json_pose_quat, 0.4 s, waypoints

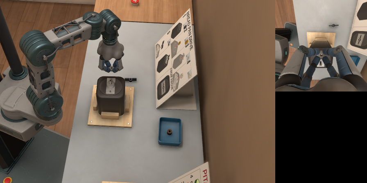R 381 281 217, 0 1 -100, 93 -37 0, 19, tips 0 -19 157, 20 0 157, 0 19 157, -18 0 157. Base. Camera 860 -593 1360, -22 56 -80, 91 41 3
{"arm": {"position": [0.381, 0.281, 0.217], "rotation": [0.002, -0.828, -0.561, -0.003], "gripper": 0.019, "thumb": [0.000, -0.019, 0.157], "index": [0.020, 0.000, 0.157], "middle": [0.000, 0.019, 0.157], "ring": [-0.018, 0.000, 0.157]}, "base": [0.000, 0.000, 0.000]}

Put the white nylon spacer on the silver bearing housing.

{"arm": {"position": [0.402, 0.227, 0.221], "rotation": [-0.001, -0.828, -0.561, 0.000], "gripper": 0.004, "thumb": [0.000, -0.016, 0.155], "index": [0.013, 0.000, 0.154], "middle": [0.000, 0.013, 0.154], "ring": [-0.011, 0.000, 0.154]}}
